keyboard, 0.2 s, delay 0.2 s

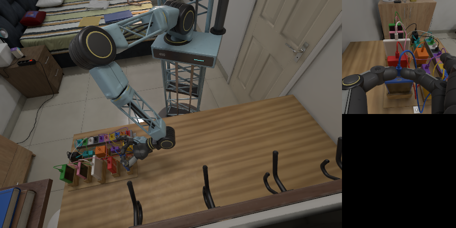R -294 815 324, -88 45 -13, -11 6 99, 5, tips 0 -15 159, 30 94 177, 0 13 160, -30 93 177. Camera 1016, -3 81 58, 100 4 0

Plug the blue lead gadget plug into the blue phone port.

> w1 k3 e5 l5 x5 thumb 0 4 -3 middle 0 -6 -5
